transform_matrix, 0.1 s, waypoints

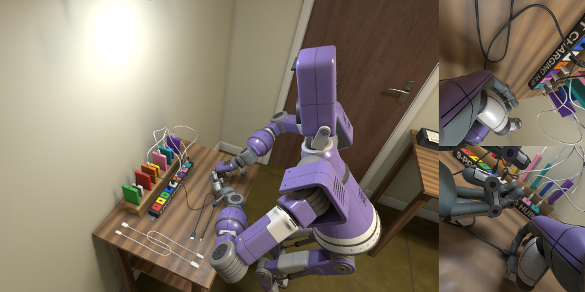R 443 -85 3, 4 1 -100, 99 14 4, 0, tips 17 37 105, 21 55 107, 7 44 64, -10 41 57. L 461 -8 114, 71 -64 30, -14 29 95, 20, tips 15 -30 124, 24 -64 125, 6 -64 125, -10 -40 66. Base. Camera 176 797 1049, 24 -71 -66, -92 -38 8
right matrix: -0.137 0.990 0.037 0.443 0.991 0.137 0.007 -0.085 0.002 0.037 -0.999 0.003; gripper: 0.000; thumb: 0.017 0.037 0.105; index: 0.021 0.055 0.107; middle: 0.007 0.044 0.064; ring: -0.010 0.041 0.057
left matrix: 0.690 -0.137 0.711 0.461 0.714 0.294 -0.636 -0.008 -0.121 0.946 0.300 0.114; gripper: 0.020; thumb: 0.015 -0.030 0.124; index: 0.024 -0.064 0.125; middle: 0.006 -0.064 0.125; ring: -0.010 -0.040 0.066
base: 0.000 0.000 0.000

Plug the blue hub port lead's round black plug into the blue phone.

right matrix: -0.316 0.948 0.029 0.450 0.949 0.316 0.008 -0.080 -0.002 0.030 -1.000 0.061; gripper: 0.001; thumb: 0.020 0.051 0.098; index: 0.022 0.041 0.099; middle: 0.007 0.044 0.063; ring: -0.010 0.042 0.056
left matrix: 0.686 -0.133 0.715 0.462 0.716 0.300 -0.631 -0.008 -0.131 0.945 0.301 0.114; gripper: 0.019; thumb: 0.015 -0.029 0.124; ring: -0.010 -0.040 0.065
base: 0.000 0.001 0.000
